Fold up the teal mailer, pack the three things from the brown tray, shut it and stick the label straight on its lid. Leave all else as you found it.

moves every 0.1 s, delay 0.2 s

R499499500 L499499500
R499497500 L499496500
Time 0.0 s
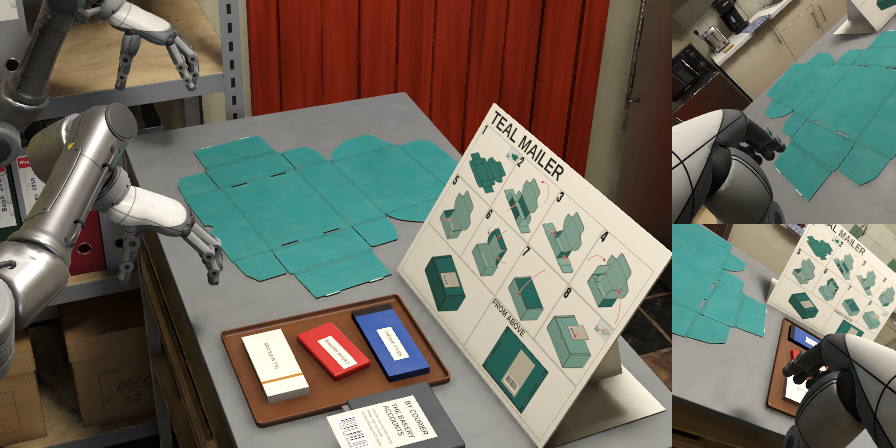C534 R439726550500600500599500512104t509490633i525612635m507613635r489613631e402680460 L420716673500600500401500488104t509510633i525388635m506387635r489387631e345735667

R499490500e500492500 L499490500e501491500
R499482500e500483500 L499483500e500482500
R498476500e501478500 L498476500e501478500
R498474500e501477500 L498474500e504477501
R499476500e501478501 L499475500e503478501
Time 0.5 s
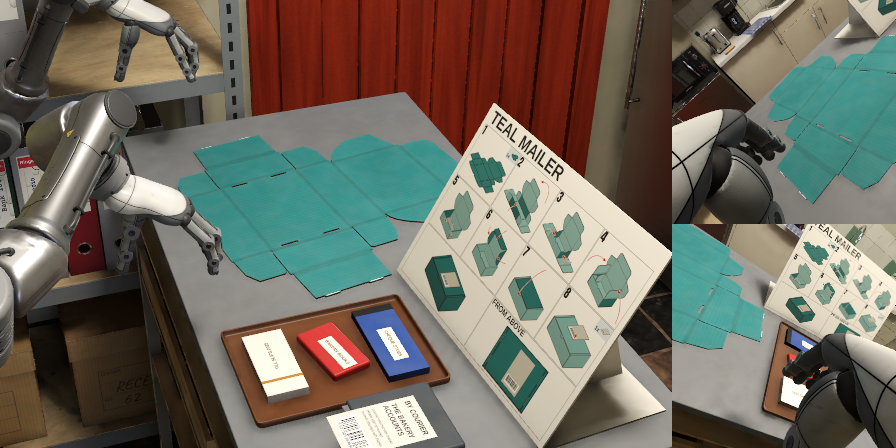C534 R439721550500600500599500512104t509490633i525612635m507613635r489613631e402676460 L420710673500600500401500488104t509510633i525388635m506387635r489387631e346731667

R500477500e501479501 L499477500e502478501
R499479500e500480500 L499480500e500479500
R499480499e500480500 L499480499e500480499
R499483499e499482500 L499483499e498481499
R499489500e499488501 L499489500e496486499
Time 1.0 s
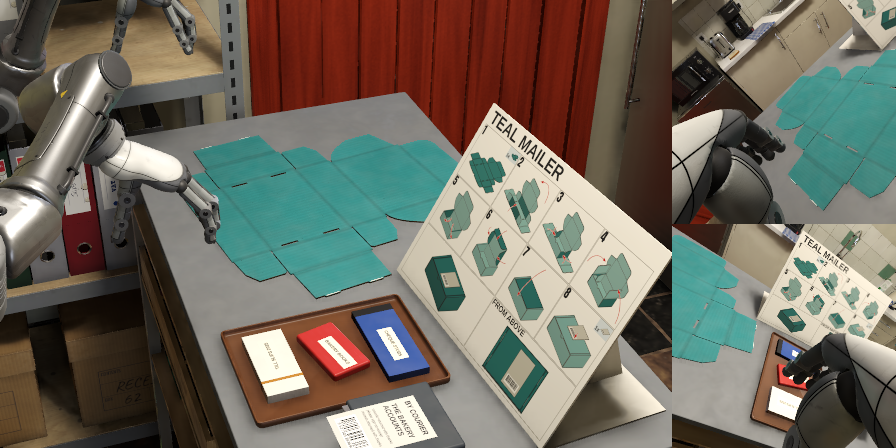C534 R439708550500600500599500512104t509490633i525612635m507613635r489613631e402663460 L420697673500600500401500488104t509510633i525388635m506387635r489387631e347719667

hold
L499499500
hold
hold
hold
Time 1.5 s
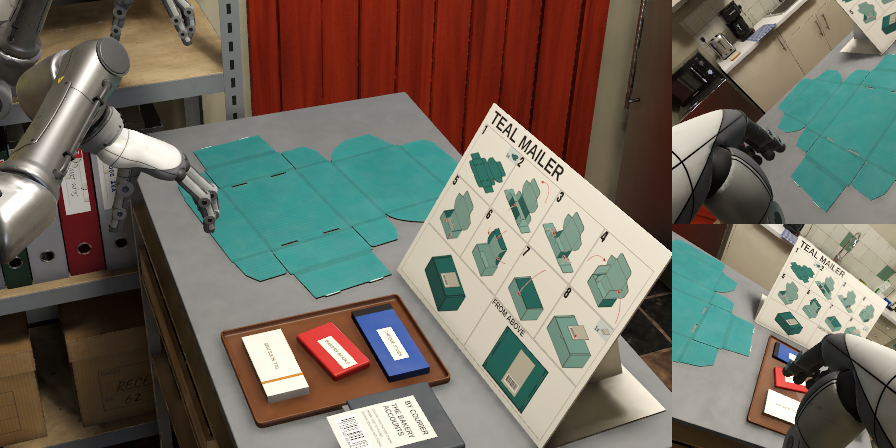C534 R439705550500600500599500512104t509490633i525612635m507613635r489613631e402658460 L420694673500600500401500488104t509510633i525388635m506387635r489387631e345713667

B501497504
B503489514
B507478529
B511468543
B514459555
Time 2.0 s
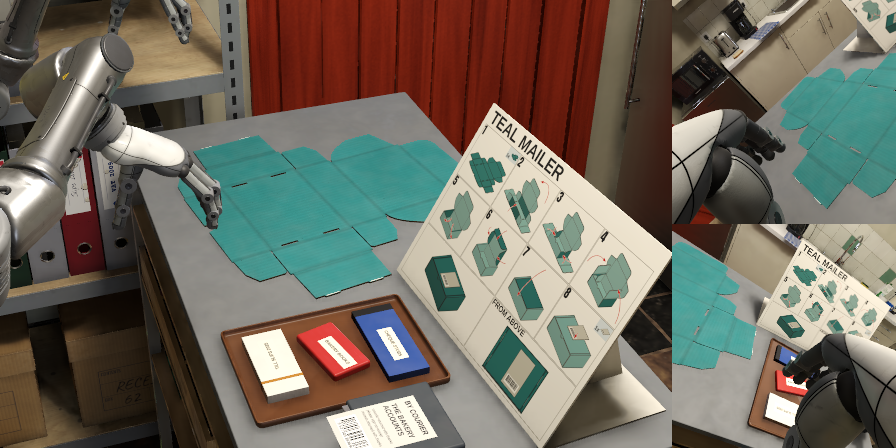C534 R441704552500600500599500515104t509490633i525612635m507613635r489613631e404658460 L417694675500600500401500485104t509510633i525388635m506387635r489387631e344713666

B516453563
B518449568
B518449569
B518451568
B516456561
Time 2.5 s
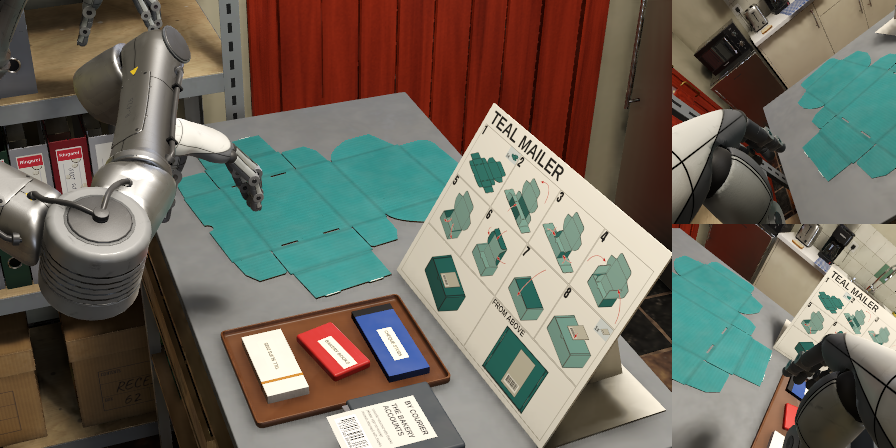C534 R455705561500600500593500537104t509490633i525612635m507613635r489613631e437658464 L404694675500600500407500463104t509510633i525388635m506387635r489387631e335713652

B513462552
B510470540
B506481525
hold
hold
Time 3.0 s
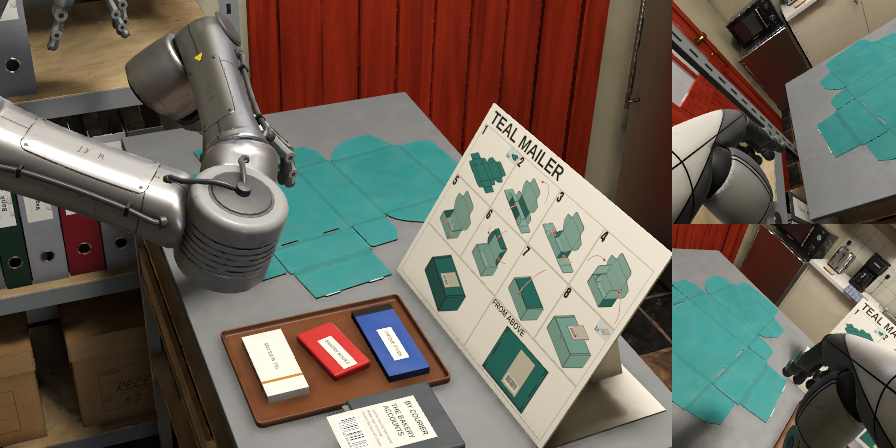C534 R465705572500600500584500554104t509490633i525612635m507613635r489613631e469658475 L393694674500600500416500446104t509510633i525388635m506387635r489387631e329713636

hold
hold
hold
hold
hold
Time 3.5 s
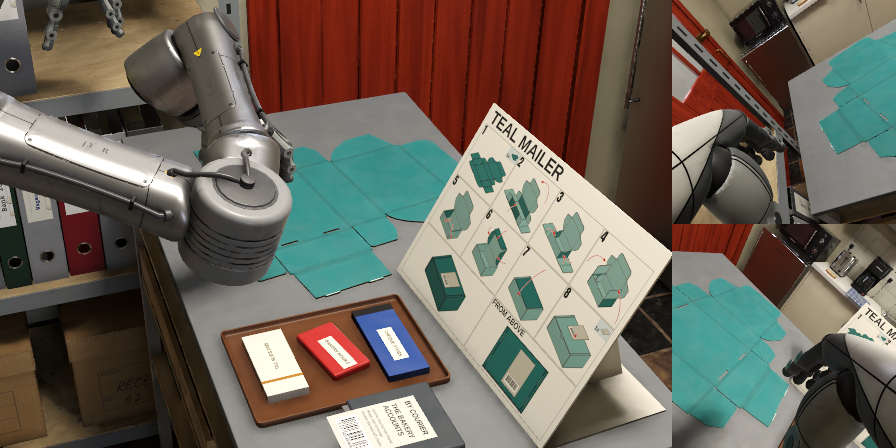C534 R464704573500600500584500555104t509490633i525612635m507613635r489613631e471658476 L391694675500600500416500445104t509510633i525388635m506387635r489387631e328713635

hold
hold
hold
hold
Rt500496499i500506498m500502499
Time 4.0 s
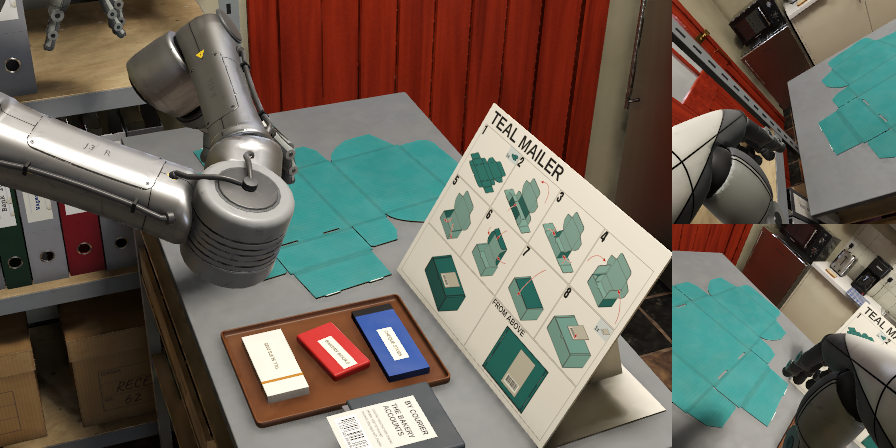C534 R464705573500600500584500555104t509490633i525612635m507613635r489613631e471658476 L392694674500600500416500445104t509510633i525388635m506387635r489387631e328713635

Rt498487494i500515492m500511494r500506497
Rt498478488i500524484m500517489r500512493
Rt498476485i500523482m500524482r500521486
Rt498483488i500517482m500516486r500521484
Rt499491492i500509489m500510490r500518484
Rm500507494
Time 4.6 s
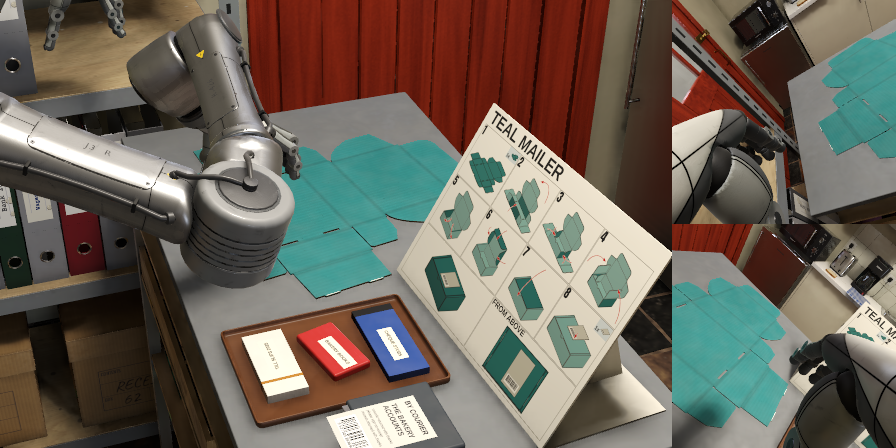C534 R464705573500600500584500555104t506470623i525633623m507629625r489625625e471658476 L392694674500600500416500445104t509510633i525388635m506387635r489387631e328713635

Rm500505496
Rr500502498
R497500500501500501500
R494503502502501504500
R489506505503503508500e499505502
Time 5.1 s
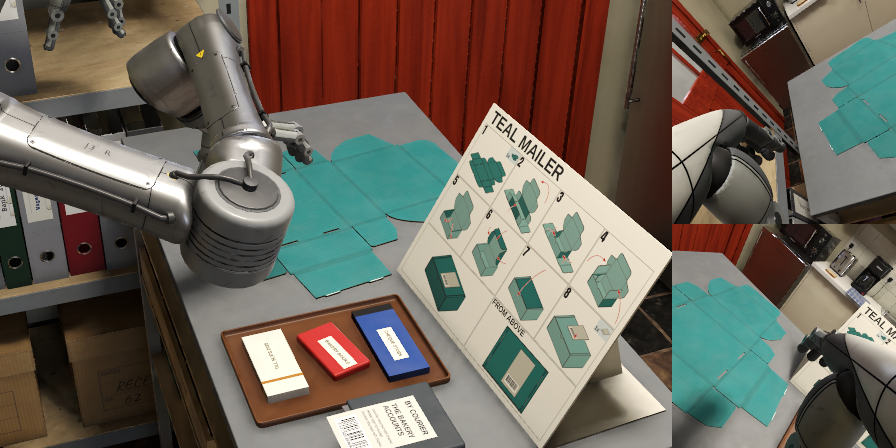C534 R465705573500600500584500555104t506461615i525642612m507643613r488643609e471658476 L392694674500600500416500445104t509510633i525388635m506387635r489387631e328713635

R484509508505505513500e498507502
R478511511508507518500e496511501
R473512513510510522500e494515500
R469511516511513527500e493517500
R465508519511515532500e492519501
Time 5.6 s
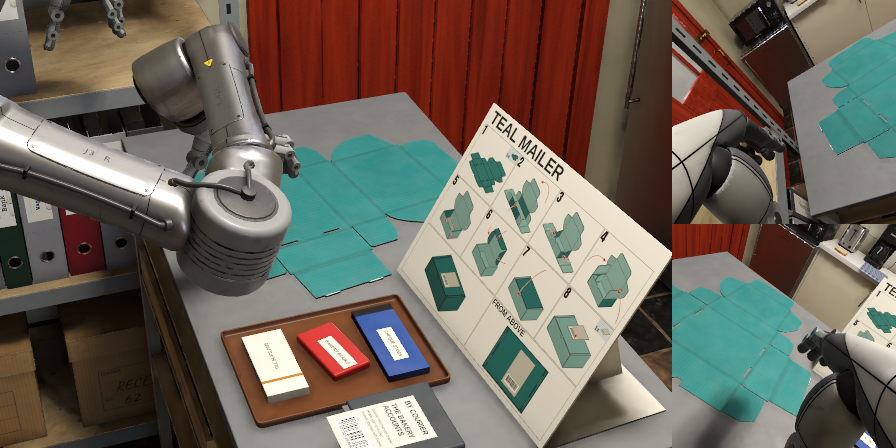C534 R457709577480598509586513549104t506461615i525642612m507643612r488643608e470662476 L392694674500600500416500445104t509510633i525388635m506387635r489387631e328713635

R464504522511518537500e490521501
R466497525512522541500e489522500
R470490527511524544500e489522500
R478483528509525546500e489521501
R487475530509526548500e488519502
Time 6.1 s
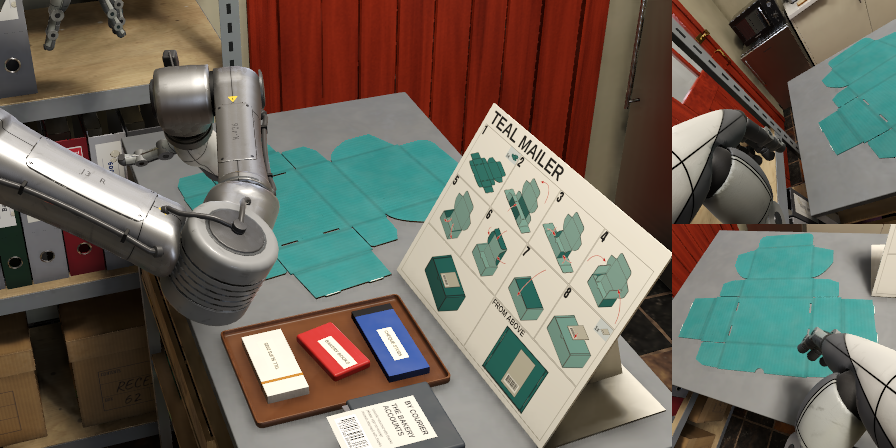C534 R437711590435564541576558529104t506461615i525642612m507643612r488643608e465672476 L392694674500600500416500445104t509510633i525388635m506387635r489387631e328713635

R499471530508527549500e488518502
R513470529506528551500e488519502
R528472528505530553500e488518503
R542478525504532554500e488517503
R553486521503532554500e489516504
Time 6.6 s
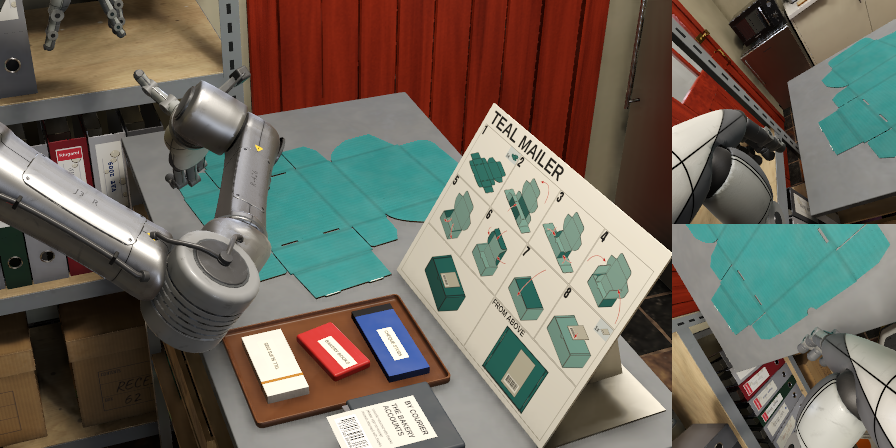C534 R433695609441492580510598517104t506461615i525642612m507643612r488643608e459682478 L392694674500600500416500445104t509510633i525388635m506387635r489387631e328713635

R559494516502530552500e492512506
R560499513501527547500e497506508
R556498512500523541500e503499511
R550495513500519534500e508492515
R545494515499517528500e512485517
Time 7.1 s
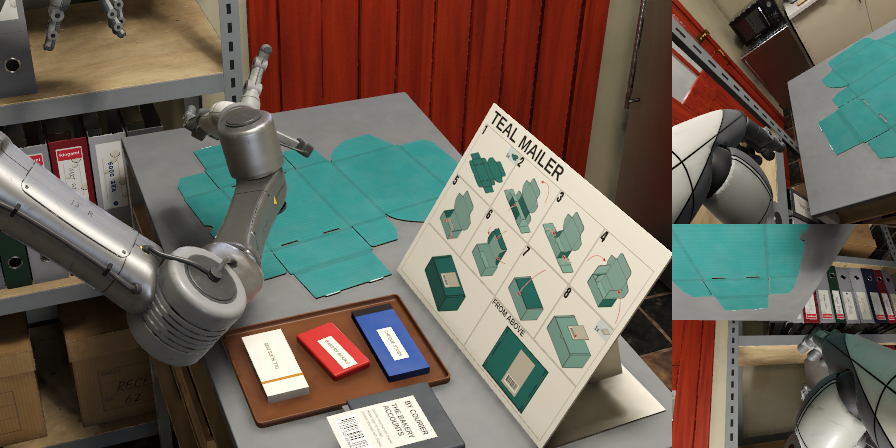C534 R465687620518466592436568537104t506461615i525642612m507643612r488643608e456688480 L392694674500600500416500445104t509510633i525388635m506387635r489387631e328713635

R541497515497516524500e514481518
R537502513495514522500e515479518
R533508511492513522500
R529515508490513522500
R525519505488512522500e513477517
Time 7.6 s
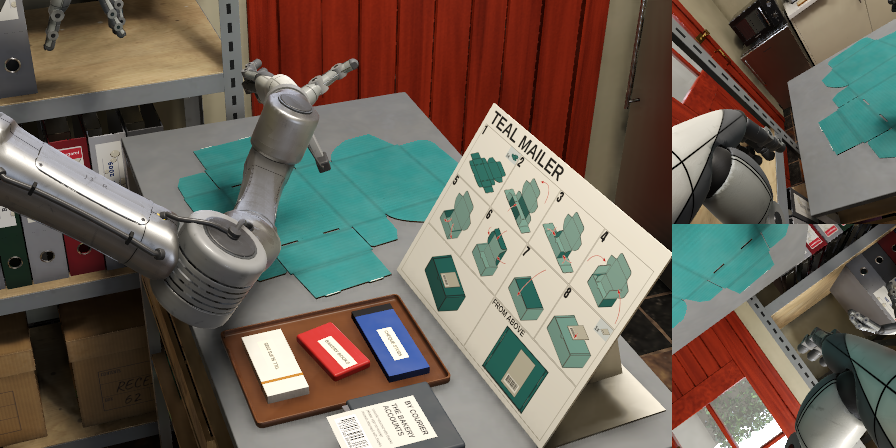C534 R494689628560494580424528559104t506461615i525642612m507643612r488643608e464677490 L392694674500600500416500445104t509510633i525388635m506387635r489387631e328713635

R519523502486511521500e512476516
R510526499485509520500e511475516
R506525495485508520500e510475516
R503525492484508520500e509476516
R502525489483509520500e507480517
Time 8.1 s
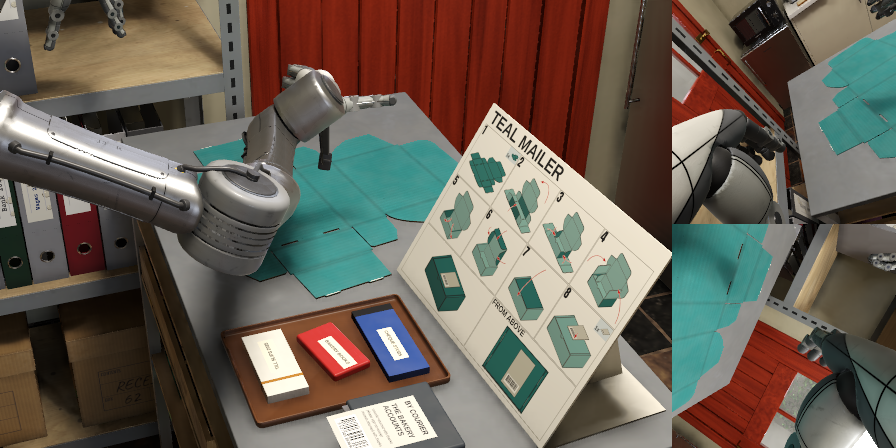C534 R505702630569533565429514569104t506461615i525642612m507643612r488643608e469668497 L392694674500600500416500445104t509510633i525388635m506387635r489387631e328713635

R503526487482512522500e503487518
R502525485482514524500e499496520
R501521484484514524500e494507519
R497519483486513523500e491514518
R492518483488511521500e491515516
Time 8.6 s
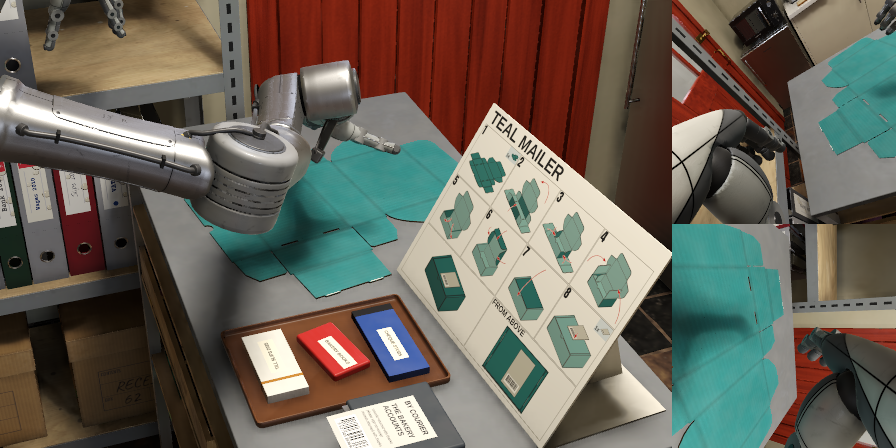C534 R507719623556575534439509579104t506461615i525642612m507643612r488643608e471661504 L392694674500600500416500445104t509510633i525388635m506387635r489387631e328713635

R488516485490508520500e491514515
R486513486491506519500e491513514
R485510487492504517500e492511513
R485508489494503515500e493509511
R486506491495502513500e494506510
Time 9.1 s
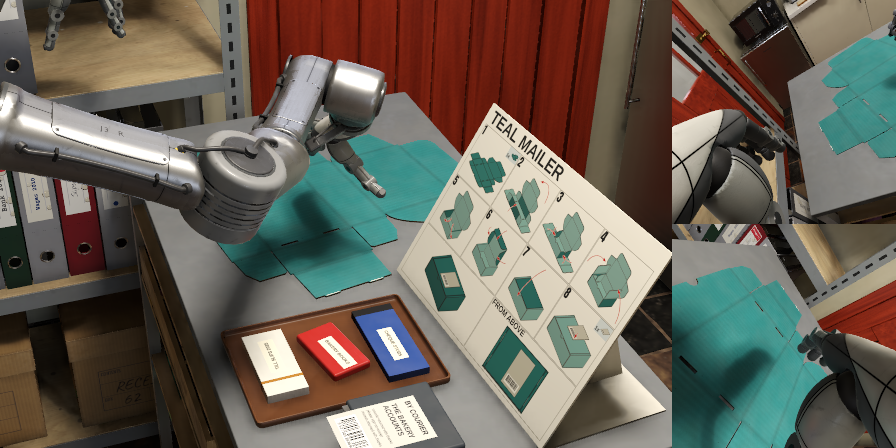C534 R501729613524597508451505587104t506461615i525642612m507643612r488643608e466669511 L392694674500600500416500445104t509510633i525388635m506387635r489387631e328713635

R489503493496502510500e495504509
R492502495497501506500e496503507
R495501496499500503500
hold
hold
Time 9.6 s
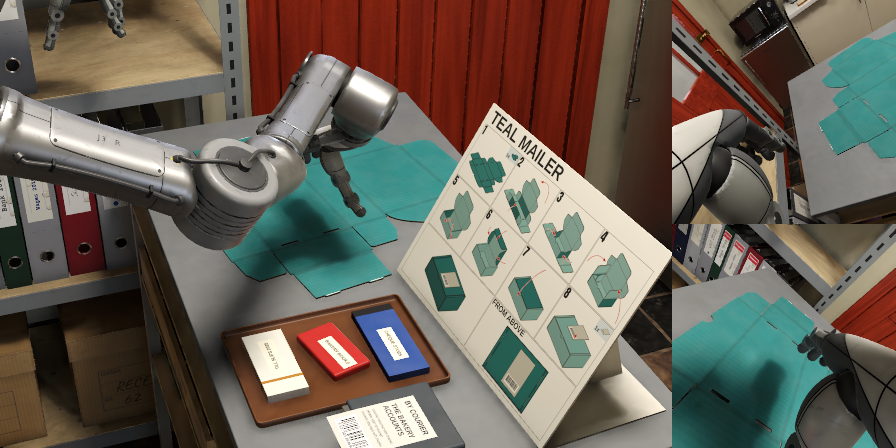C534 R494733609503600499454502589104t506461615i525642612m507643612r488643608e464673513 L392694674500600500416500445104t509510633i525388635m506387635r489387631e328713635

hold
hold
hold
R498498498
hold
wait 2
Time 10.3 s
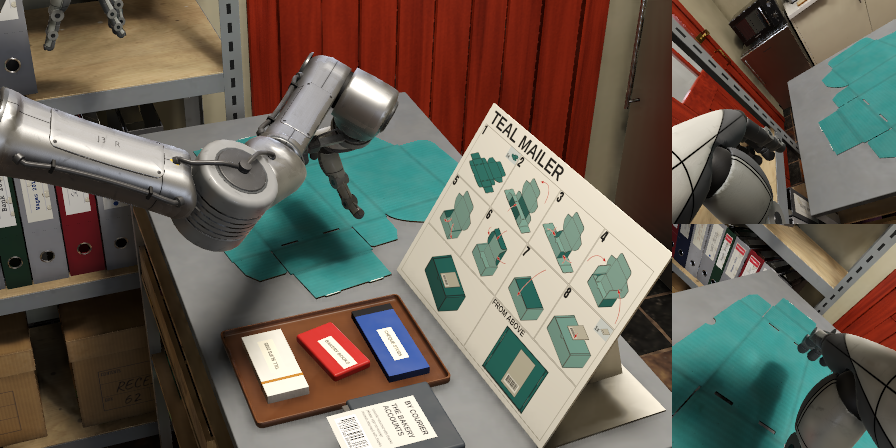C534 R494733609502600499454502589104t506461615i525642612m507643612r488643608e464673513 L392694674500600500416500445104t509510633i525388635m506387635r489387631e328713635

Lt500501500i500498500
Lt499508497i500490495m500494497r500498499
Lt498519491i500481489m500487492r500489494
Lt497524486i500475481m500479485r500479486
Lt498522485i500480483m500479484r500478484
Li500489489m500482485r500481484
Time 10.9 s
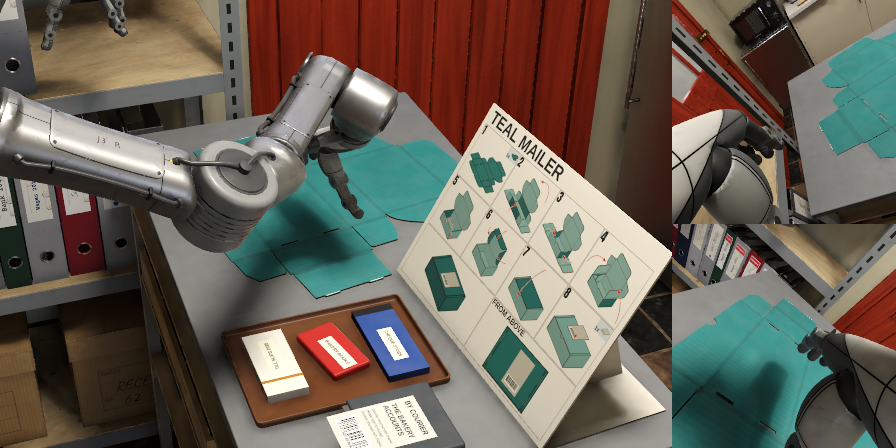C534 R493733608502600499454502589104t506461615i525642612m507643612r488643608e464673513 L392694674500600500416500445104t507522628i525375629m507379630r489381628e328713635

Lt499510491i500494493
Li500497496m500495495r500494494
Lt500501498r500498497
R499503499 L500501496500502500500t500500499i500503503m500503503r500504503
R498520499500500501500 L502508487500510500500t500496502i500507507m500507506r500508507e481500504
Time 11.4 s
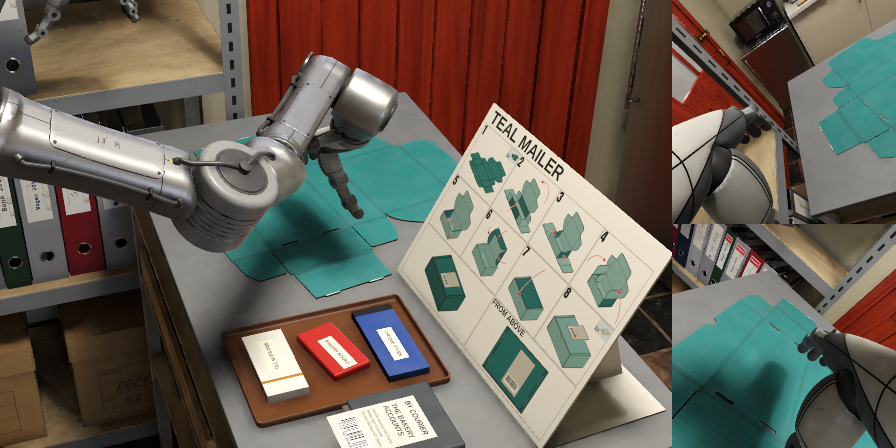C534 R493733608502600499454502589104t506461615i525642612m507643612r488643608e464673513 L392694674500600500416500445104t506539616i525359613m507358613r488358610e328713635

R497536499 L505514478500518500500t501493505i500510510m500510509r500511510e464499509
R497538499 L504518475500521500500t501492509i500511510m500511510r500511510e460496511
R498534500500501499500 L504519474499521499500t501489509i500511509m500511509r500511509e463495510
R499527499 L505519474499521499500t501488506i500512508m500511508r500511508e474498504
R499521498 L505519473499522499500t502488505i500512508m500511508r500511507e485501497
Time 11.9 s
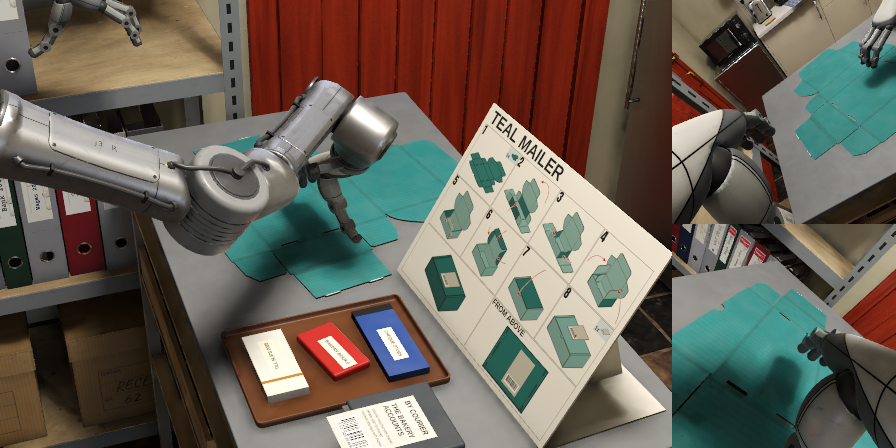C534 R493748609501600499454501589104t506461615i525642612m507643612r488643608e459678518 L394701665499600501405499469104t506531623i525369623m507369623r489369620e312712639

R500517498 L506518473499522499500t501492503i500512507m500511507r500511507
R497513497 L506518473500521500500i500511506m500512506r500511505
R483507489500501500500 L505519473500521500500t500497501i500511504m500512504r500512503
R468506480499503500500 L505519474499521500500t501494504i500511502m500511502r500512501
R462506476499504500500 L506518474499522500500i500510500m500511500r500510500
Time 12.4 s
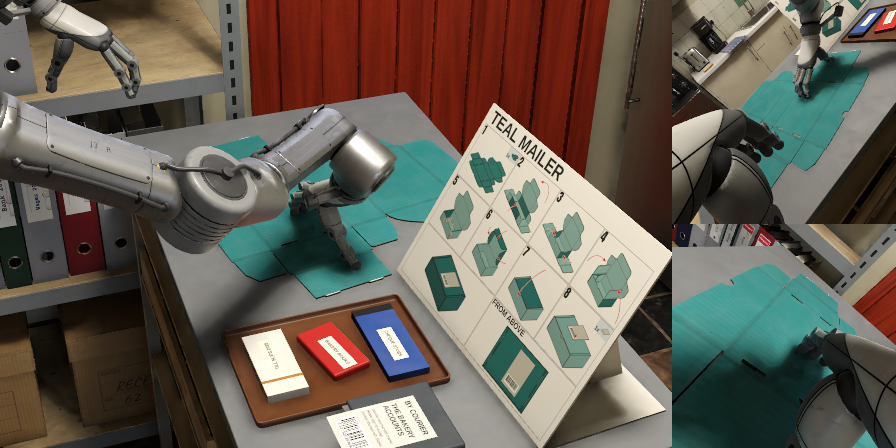C534 R493757608501600500454501589104t506460614i525642612m506644611r488643608e456680521 L397710653500600500400500505104t508518629i525385634m507384634r489385630e306713638

R461506475499503501500m502496503 L506518474500522499500t501492503i500509499m500511499r500510500e502501499
R461505475499503501500i501499501m502495504 L506518474500521499500t500499500i500509500m500511500r500510500e504502498
R461505476500503501500m502494504 L506518474499521500500t500497501i500510500m500511500r500511500e506500500
R461505476499503501500m503494504 L506517475499521500500t501496501i500511500m500511500r500511500
R461506477499503501500i501499501m503494504 L506518475500521500500t501492501i500511500m500511500r500511500
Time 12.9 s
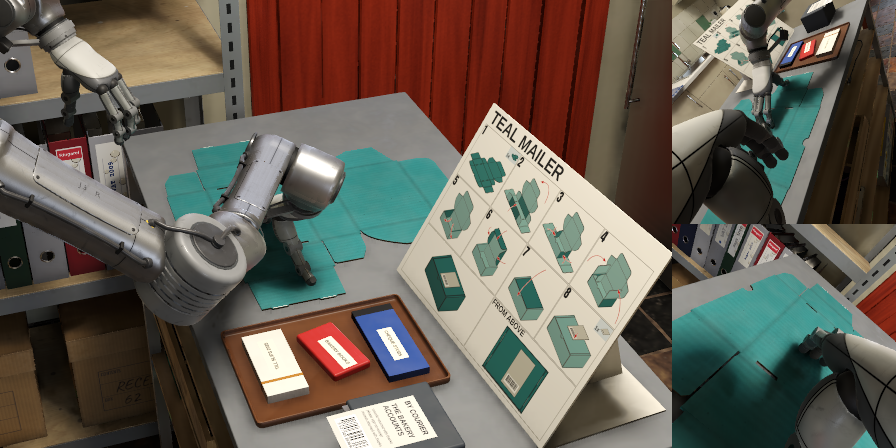C534 R475757598502600499460502592104t506460614i524643611m505646610r488643608e454691497 L400721639500600500411500545092t509510633i525402635m506402635r489402631e305713637

R465506478499502501500m503494504 L506518474500521500500t501491500i500511500m500511500r500511500
R469505480499502501500m503493505 L506518474499521500500t501492500i500511500m500511500r500511500
R473506482499502501500i501499502 L506518475499521500500t501492500i500512500m500511500r500511500
R476506485m503493505 L505516477500519499500t501491500i500505500m500505500r500505500e514501500
R485506490i501499501 L502508486500511499500t502490500i500505500m500504500r500504500e509502498
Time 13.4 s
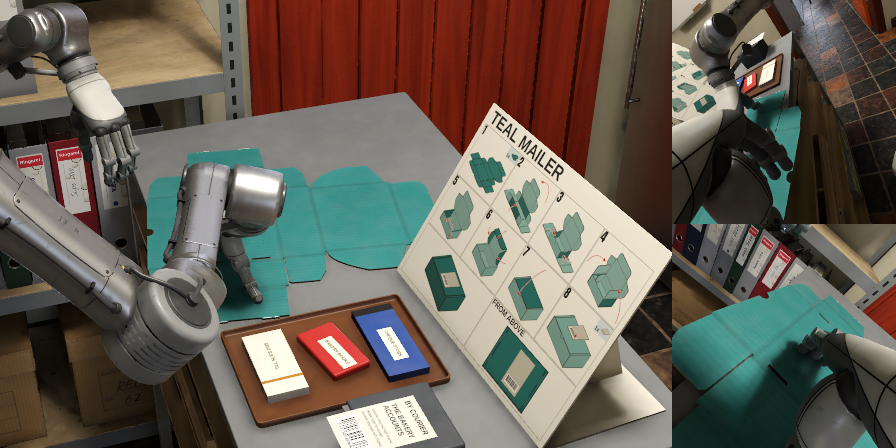C534 R457757588502600500466501594104t506460614i525643612m506644611r488643608e447697481 L403731625499600500436500577065t510500634i525419635m506419635r489419631e310712639

R493506494498500501500m503493505 L500502496t502489500m500502500r500501500
R496506496 Lt502489500
Lt502489500
Ri501499500m502492504 Lt502489500
Rm502492505
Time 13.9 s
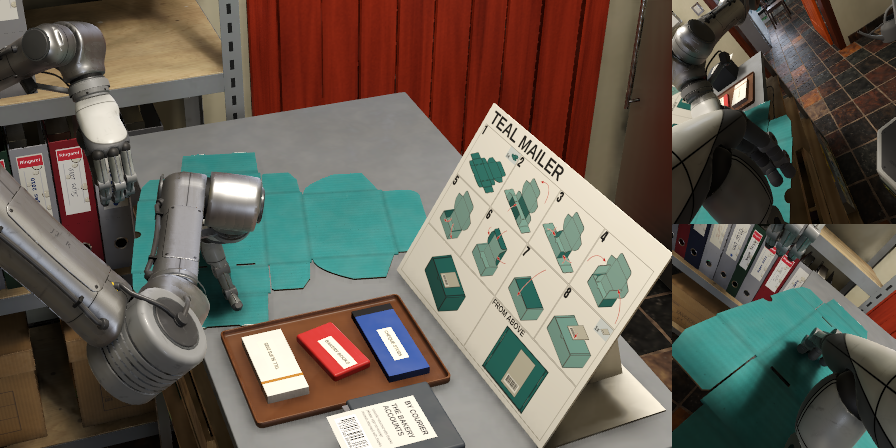C534 R451757585502600500467501594104t506460614i525642612m506644612r488643608e444699477 L405736619500600500451500587042t513486634i525427635m506427635r489426631e313713638

L499498499t501490498i500506498m500503499
Ri500499500 Lt500499500i500499500m500500501
Rm503492505 Lt500498500i500499500m500499500
L500499499t500495500i500501500m500501500
Ri499501500 Lt501482496i499510498m500505498
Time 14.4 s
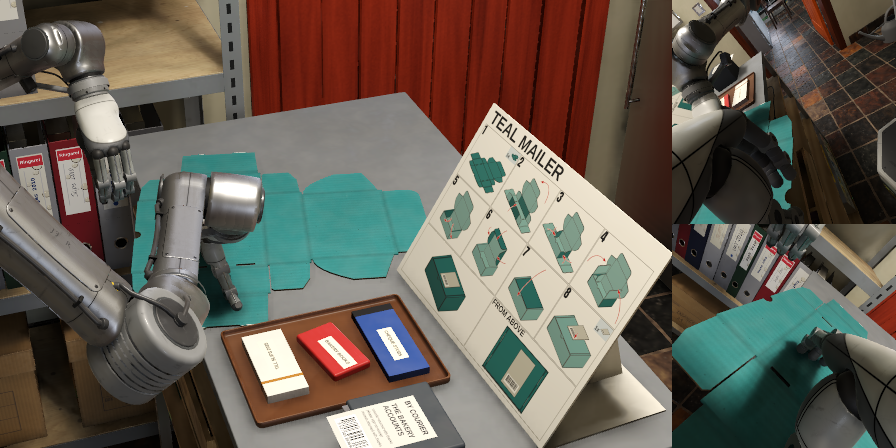C534 R451757585502600500467501594104t506460614i526642612m506644612r488643608e444699477 L405735619500600500451500587026t515472633i525431634m506429635r489426631e313713638

Rm503491506 Lt500500501i500499500m500499500
R497502496 Lt499504501
R497495496 Lm500497501
R505492499499505500500
R517491504499512500500 L499499499
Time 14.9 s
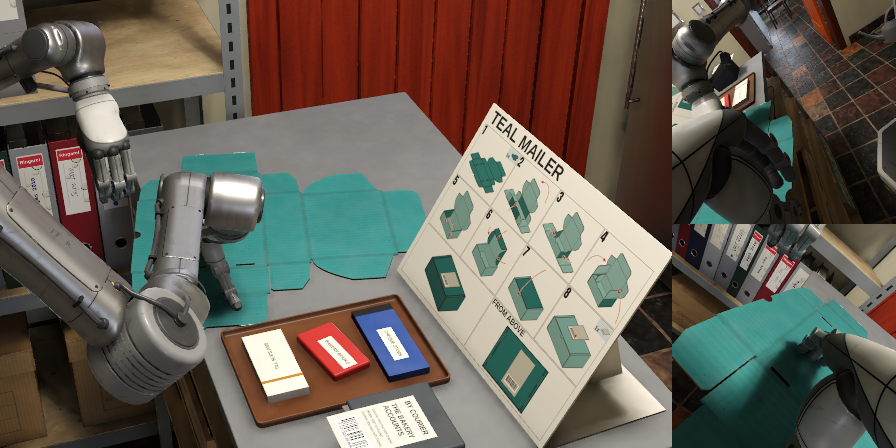C534 R451757585501600500467501594104t506461614i525642612m507643612r488643608e444699477 L405735618500600500451500587023t516468634i525430635m506428635r489426631e313713638

R523493506499515500500m499503498
R523497506500514500500m498507496
R516505504500510500500m498507495
R506513501
R498513499500499499500
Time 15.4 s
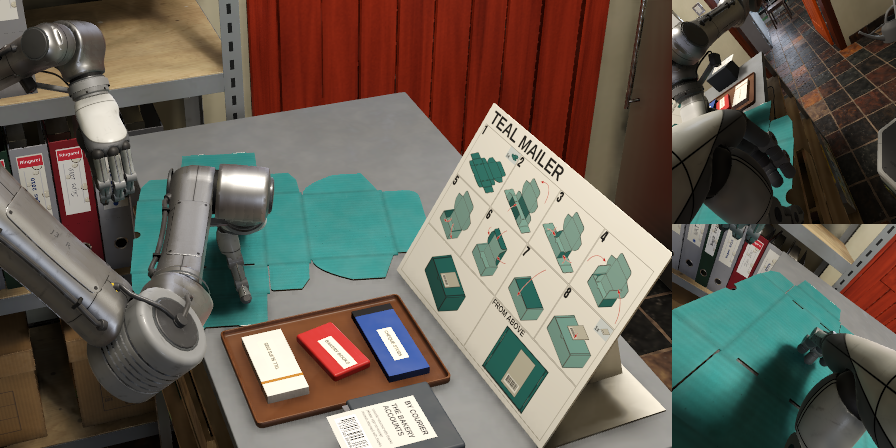C534 R461754587500600498488502599104t506461615i525642612m508640615r488643608e443701479 L405735618500600500451500587027t515471634i525427635m506427635r489426631e313713638

R493507497500494499500m499500500
R490506496499490500500
R490506496499490500500m501498502
R489505496500490500500m502497503
R488506496500489501500
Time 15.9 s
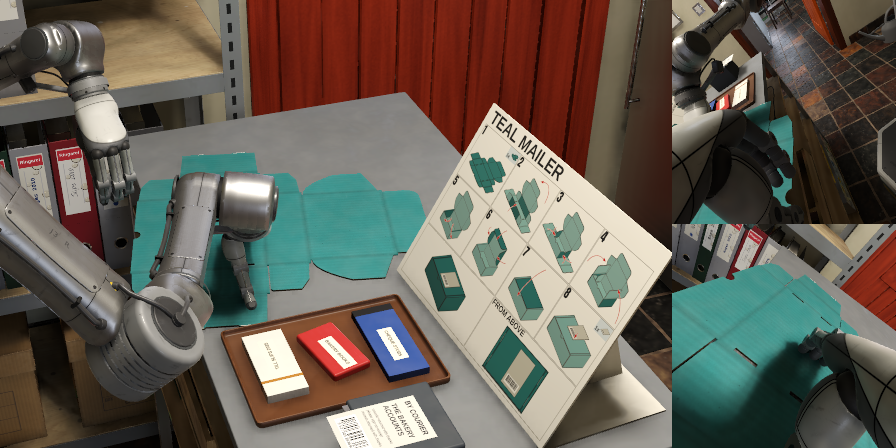C534 R460757587501600499482502598104t506460614i524643611m505645610r488643608e444700479 L405735618500600500451500587027t515471634i525427635m506427635r489426631e313713638

R488506496499489501500i502499501m503496504
R488506496499489501500m503495504
R489506496499491501500i502498501m504494505
Rm504493505
hold
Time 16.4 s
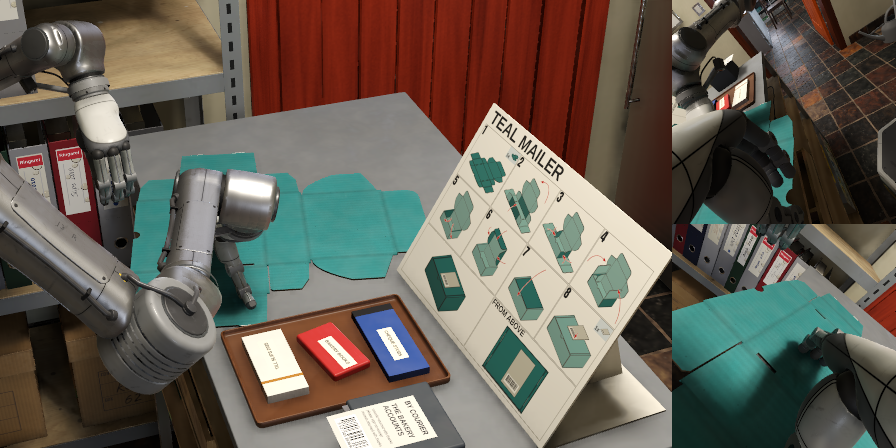C534 R456757586502600499465502594104t506460614i524643611m505646610r488643608e447697479 L405735618500600500451500587027t515471634i525427635m506427635r489426631e313713638

Ri501498502m504492506
Rm505491506
R496505498500499501500 L510499511501493501500
R496503498502499502500m504491506 L527499529502483503500
R496501498503499502500m503491505 L537499540502477505500
R497500498504499502500t500501501i499501499m501494503 L540499543502475505500e534495503
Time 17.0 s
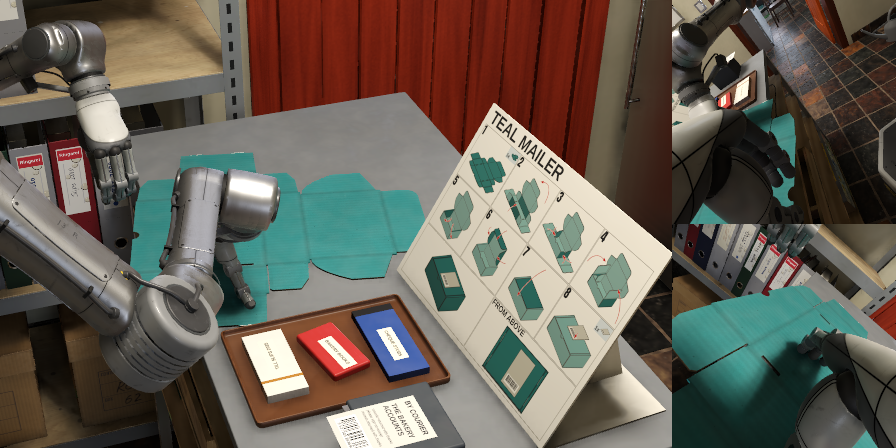C534 R455757586501600500462501593104t506460614i525642612m507644612r488643608e448697479 L406735620500600500447499585027t515471634i525427635m506427635r489426631e315712639

R497499498505500503500m500497501 L540499543503474504500
R497498498505500503500m498503498 L540498542504474503500
R497498499504500502500m497506497 L540498543504475504500
R497500499503500502500m497506497 L540499543504475504500
Rm498504498 L539499543504474503500
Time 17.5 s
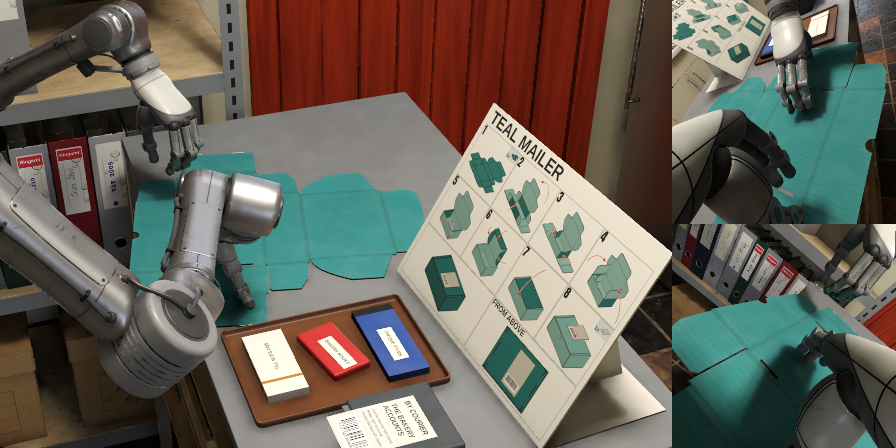C534 R454755585499600506461494592104t506460614i525642612m509638615r488643608e447696476 L430735646488599501413489548027t515471634i525427635m506427635r489426631e337707642

L539498543504474503500
L540503539504477503500
Rm500500499 L541512532504482503500
L534520521503488501500
L523526509
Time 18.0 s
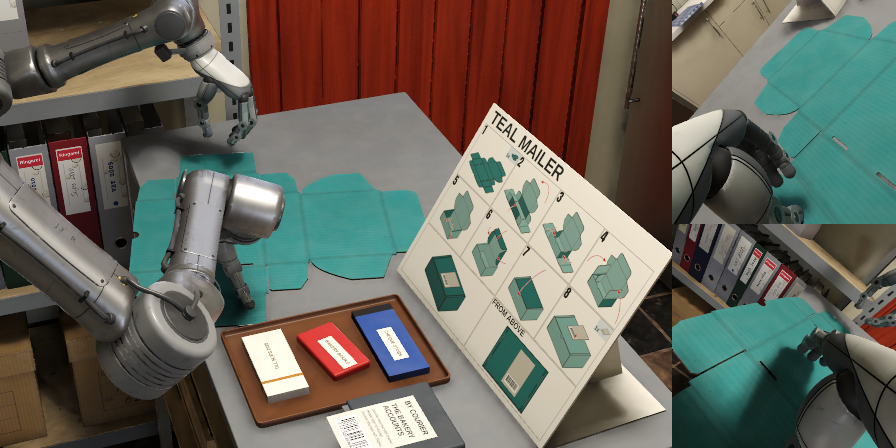C534 R454755585498600507461493592104t506460614i525642612m506643613r488643608e447696476 L450736666480598499402481508027t515471634i525427635m506427635r489426631e355699644

R497501499 L511527502
L503523500
L495516499
L488507498
Rt500501501 L482501498501498500500
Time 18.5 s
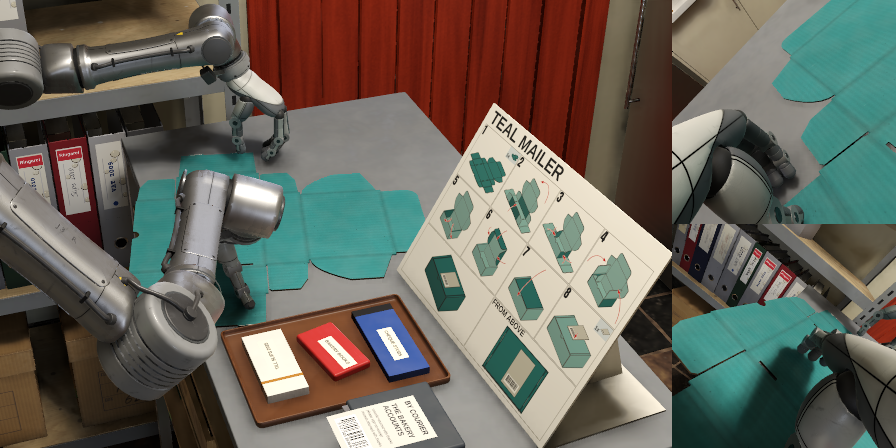C534 R454755585498600507461493592104t506460614i525642612m506643612r488643608e447696475 L461749672479598499402479497027t515471634i525427635m506427635r489426631e367693641

L476500498500495500500
L472500496500493500500
L469500495500492500500
L468500494500492501500
L467500494499492501500
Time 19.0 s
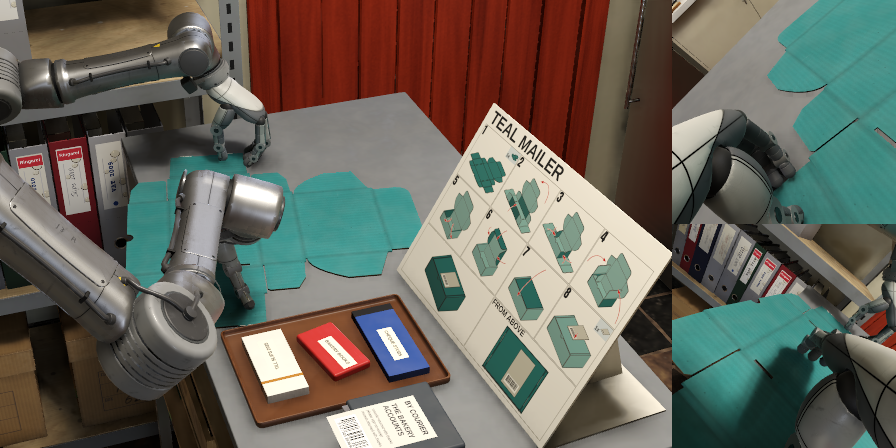C534 R454755585498600507461493592104t506460614i525642612m506643612r488643608e447696475 L451751671480598498403480491028t515471634i525427635m506427635r489426631e356701640

L470500493499492501500i500501501
L476500493500493501500
L482500494500495501500e489509490
L487501496499497501500
L491501497499498501500
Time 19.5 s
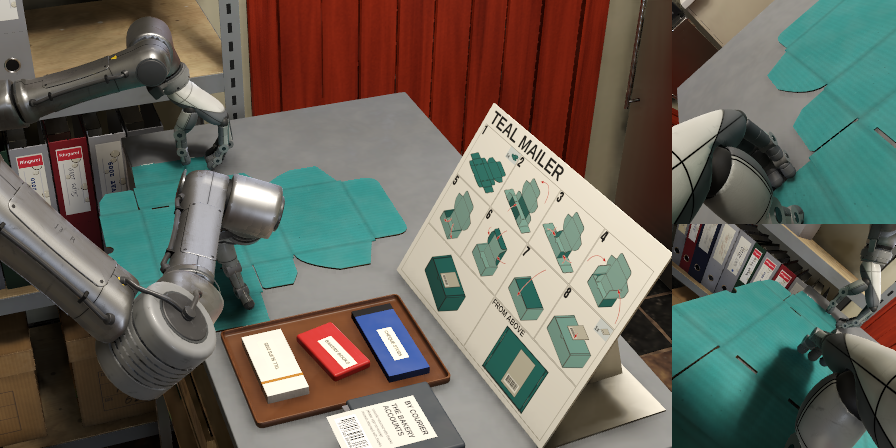C534 R454755585498600507461493592104t506460614i525642612m506643612r488643608e447696475 L436750668480598495405480476028t515471634i525427636m506427635r489426631e341710636

hold
hold
R498497500 L499498499i500500499
R500479501501502501500t500502502i500497504m500496504r500496504 L500485498500502500500
R504461502500505502500t501506504i500493507m500493507r500493507 L501472497500505499500
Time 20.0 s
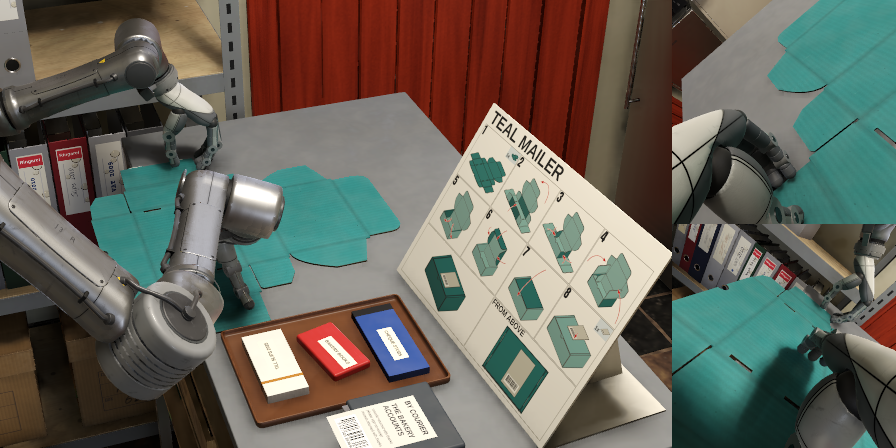C534 R454755585498600507462493592104t506460614i525642612m506643612r488643608e447696476 L432750667480598494406479473028t515471634i525427636m506427635r489426631e338712633

R511464504497513503500t501508507i500490509m500490510r500490510 L496475491500511498500
R517479506494520505500t501511509i500489509m500489510r500489510 L490487486499516497500
R520488508493523506500t501512508i500489509m500489509r500488509 L487494483499518496500
R522492509492523505500t501511506i500489509m500489509r500488508 L486496483498518496500
R522493509492523505500t501509504i500488508m500489508r500489508 L486497483498518497500
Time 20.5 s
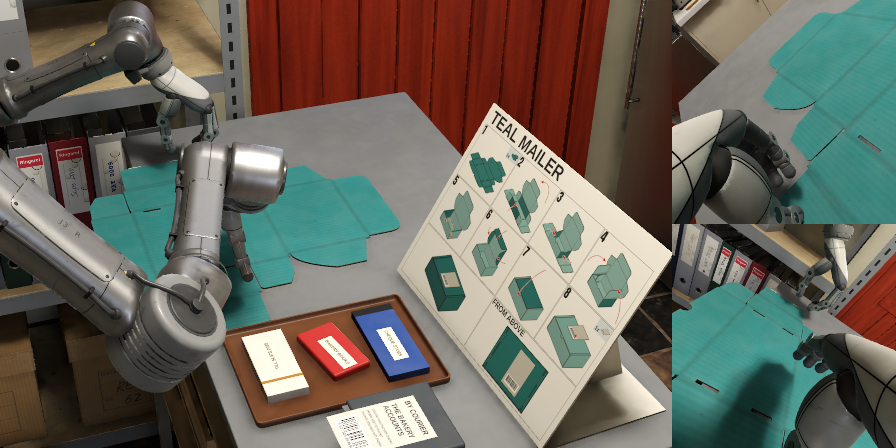C534 R460741588492600502484497599104t507471623i525631622m506631623r489632620e450694478 L430741662483599497402483491028t515471634i525427635m506427635r489426631e333711637

R522493508493523504500i500488507m500488507r500489507 L486497483499519497500
R521493508493523504500t500503501i500488506m500488505r500489505 L487497483498519497500
R522493507492523504500t500504501i500489504m500488503r500489503 L486497483498518497500
R522493507492523505500t501506503i500489502m500489501r500489501 L486497483498518496500
R522493508493523504500i500490501m500489501r500490501 L486496483498518496500
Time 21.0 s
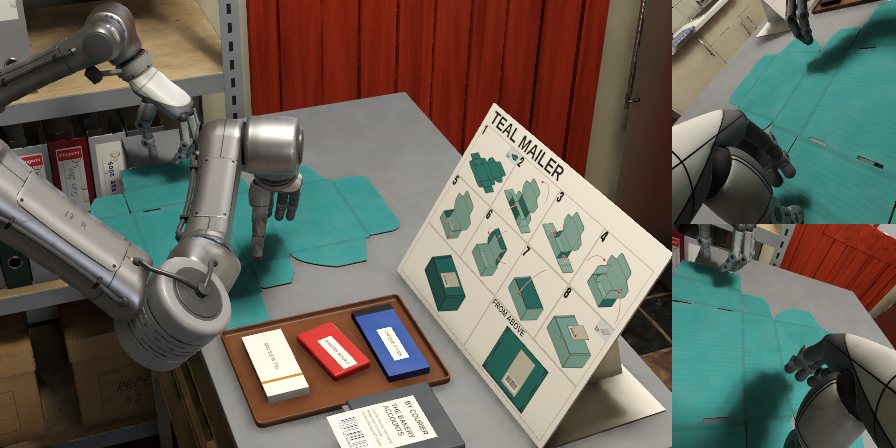C534 R471738592482598494524510597104t508482629i525615633m506615634r489616630e451694486 L424740654488599500403489523028t515471634i525427635m506427635r489426631e326711639

R522493508493523504500t501506503i500491500m501490500r500490500 L486497482498519497500
R521493507492523504500t501508502i500491500m501489500r500490500 L486497482499519497500
R522493507492523504500t501510502i500490500m500489500r500489500 L485498478498518497500e491500501
R522493507493523504500t501510501i500489500m500489500r500489500 L484500474498517497500
R522493506493523504500t501509500i500489500m500489500r500489500 L484502468499514497500
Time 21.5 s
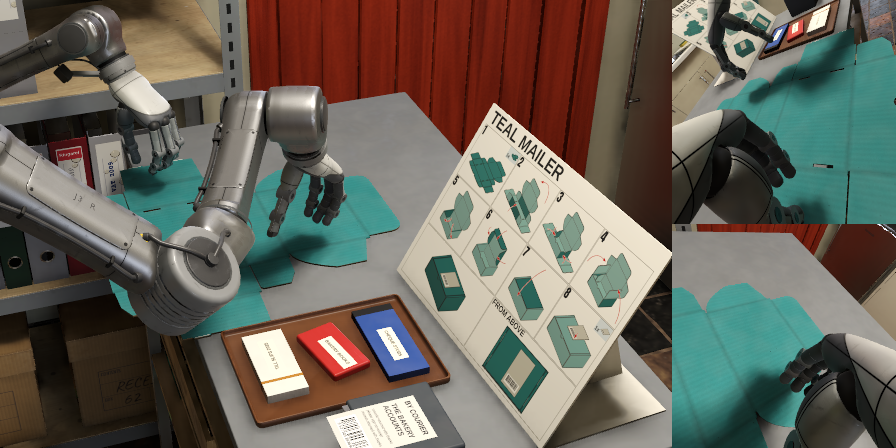C534 R483734596469595491561528574092t509490633i525599636m507598635r489599631e453692499 L417738645496600501417496555028t515471634i525427635m506427635r489426631e318710642

R522493506492523505500t502509500i500489500m500495500r500490500 L484503464499510498500
R524495507492523505500t502510500i500496500m500495500r500495500 L485506462499505499500
R527499508493522504500t502511500i500496500m500496500r500496500 L486508463499502500500
R531511510495515502500t502511500 L489508469e492509481
R533523512497508501500t502511500 L492509475
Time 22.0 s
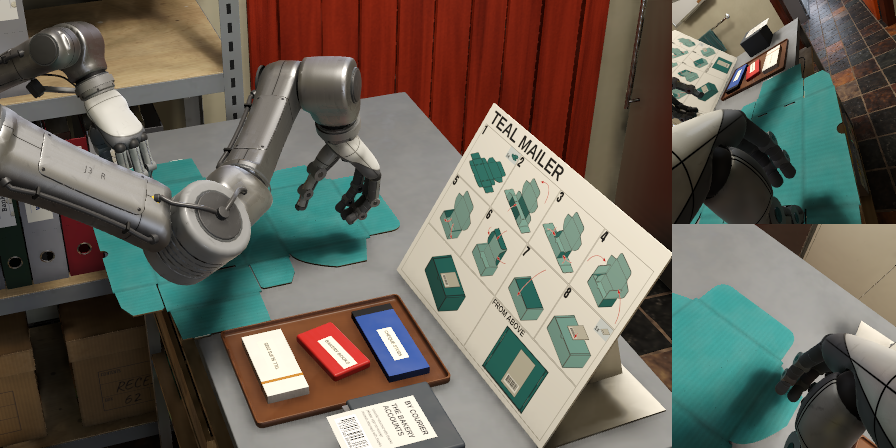C534 R496731600455589494582544536062t511506634i525583636m507585635r489583631e455685515 L408740627500600500431500572028t515471634i525427635m506427635r489426631e310713637

R524527508499503499500t500509499i500494499m500497499 L495512485
R513526504500501498500t500501500i500499500m500499500 L497514494
R506523501t500501500i500501500m500501500 L498515497
R502518499m500501500 L499513498
R500510498m500501500 L499510499
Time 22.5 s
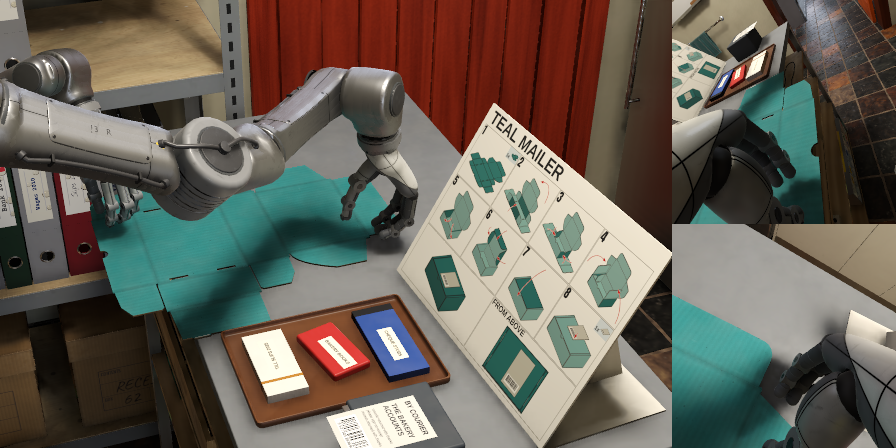C534 R510742605451587497585549520043t514520633i525578635m507580635r489582631e454675534 L404746617500600500431500573028t515471634i525427635m506427635r489426631e306717630

Rt500501500 L500507499
L500507499
L499506499
R498499499 L499504500
Lm500499500
